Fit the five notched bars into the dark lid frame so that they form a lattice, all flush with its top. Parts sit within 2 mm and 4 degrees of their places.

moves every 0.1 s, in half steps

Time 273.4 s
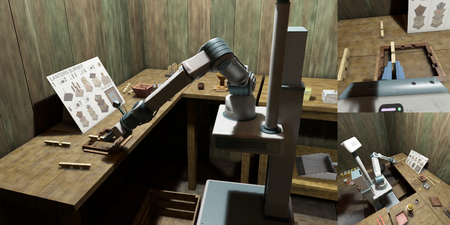C522 R429646547427562527534499594010e543558532

R500508500
R500504500
hold
R500500500
hold
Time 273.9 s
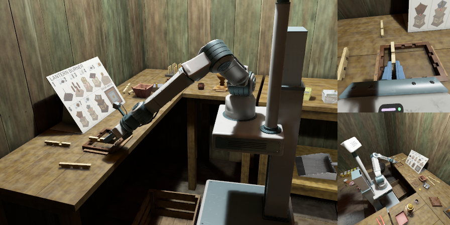C522 R428647547427562527534500594010e543559531

hold
R500500500
R500502500499502502500
R500508500
R500512500500500500500
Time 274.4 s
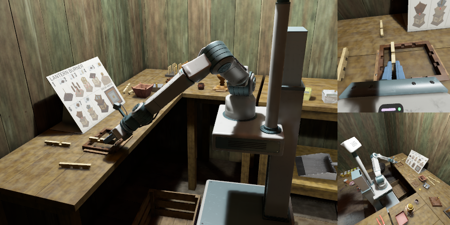C522 R428648547426562527535500594010e543560530

R500512500
R500514500
R500518500
R500526500
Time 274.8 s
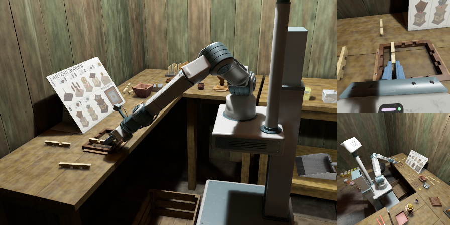C522 R428649547426562527534500594010e543561530

R500530500
R500536500
R500534500
R502534501
